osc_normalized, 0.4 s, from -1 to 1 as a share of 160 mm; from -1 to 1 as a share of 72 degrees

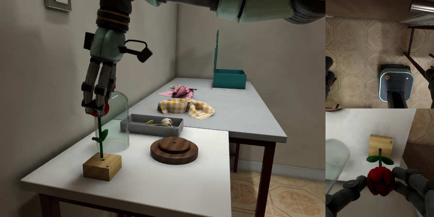R 623 -171 954, 20 4 -98, -17 99 0, 34, tips 0 -26 146, 12 25 147, -12 26 147. L 657 238 1044, 0 0 -100, 0 -100 0, 126, tips 0 75 145, 12 -74 147, -12 -74 147. Camera 394 243 1073, 22 -94 -27, -97 -23 2

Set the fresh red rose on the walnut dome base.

[-0.200, -0.188, 0.176, 0.000, 0.000, 0.000, 0.71, 0.000, 0.007, -0.005, 0.000, 0.000, 0.000, 0.000, 0.000, 0.000, 0.000, 0.000, 0.000, 0.000, 0.000, 0.000, -1.00, 0.000, 0.000, 0.000, 0.000, 0.000, 0.000, 0.000, 0.000, 0.000]
